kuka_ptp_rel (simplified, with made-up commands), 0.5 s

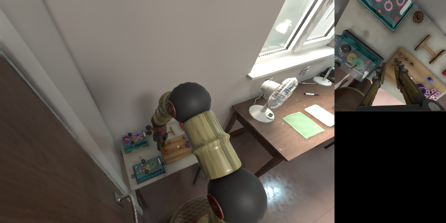R joints -15 20 39 92 1 30 139, 541 137 92, -1 0 -100, 83 -56 -1, 24. Torso joints 267. Camera 57 180 977, 66 -12 -74, -17 -99 0

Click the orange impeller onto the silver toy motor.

PTP_REL {A1 2.97, A2 3.05, A3 0.58, A4 -2.21, A5 0.52, A6 -1.65, A7 -1.99}
